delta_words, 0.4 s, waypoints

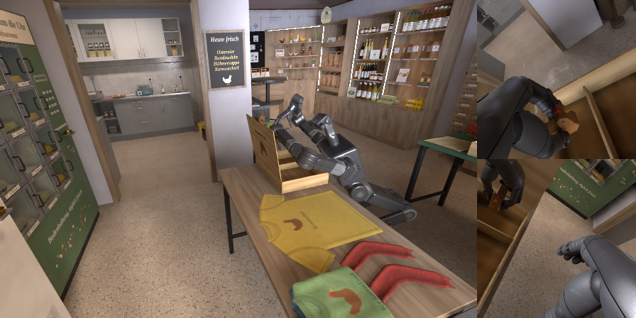R 318 510 1642, 0 100 -1, -99 0 -16, 96, tips 15 -12 123, 21 106 124, 4 106 125, -13 107 122, -28 104 102. L 181 623 1441, 0 100 1, 42 1 -91, 17, tips 15 -29 124, 24 -61 125, 6 -62 125, -10 -43 56, -22 -42 51. Base. Camera 1543, -2 42 91, 100 6 0

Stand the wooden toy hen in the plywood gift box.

R near 1 L left 3 down 29 away 3 cw 1 close 15t501486496i499508498m500507497r500500500l501500500 B500500500
